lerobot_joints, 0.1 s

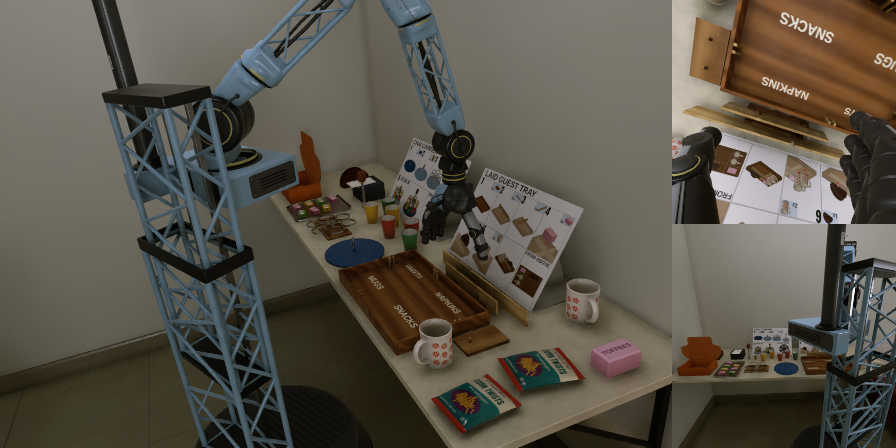R joints 52 47 7 118 -19 16 -109, 450 -400 183, 0 0 -100, 16 99 0, 151, tips 0 -88 176, 30 86 179, 0 86 179, -30 86 179. Torso joints 686. Base. Camera -603 -1088 822, 62 68 -40, 70 -71 -12
{"j1.pos": 51.6, "j2.pos": 47.5, "j3.pos": 7.0, "j4.pos": 117.5, "j5.pos": -18.8, "j6.pos": 16.0, "j7.pos": -109.5, "grip.pos": 99, "thumb_x.pos": 0.0, "thumb_y.pos": -88.4, "thumb_z.pos": 176.4, "index_x.pos": 30.3, "index_y.pos": 85.8, "index_z.pos": 178.6, "middle_x.pos": 0.0, "middle_y.pos": 85.8, "middle_z.pos": 178.6, "ring_x.pos": -30.3, "ring_y.pos": 85.8, "ring_z.pos": 178.6, "t1.pos": 686.2, "forward.pos": 0.0, "left.pos": 0.0, "turn_left.pos": 0.0}

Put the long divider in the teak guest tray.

{"j1.pos": 49.5, "j2.pos": 48.9, "j3.pos": 4.9, "j4.pos": 115.8, "j5.pos": -13.3, "j6.pos": 15.8, "j7.pos": -101.2, "grip.pos": 88, "thumb_x.pos": 0.0, "thumb_y.pos": -78.4, "thumb_z.pos": 175.4, "index_x.pos": 30.3, "index_y.pos": 75.8, "index_z.pos": 177.6, "middle_x.pos": 0.0, "middle_y.pos": 75.8, "middle_z.pos": 177.6, "ring_x.pos": -30.3, "ring_y.pos": 75.8, "ring_z.pos": 177.6, "t1.pos": 686.2, "forward.pos": 0.2, "left.pos": 0.0, "turn_left.pos": 0.0}
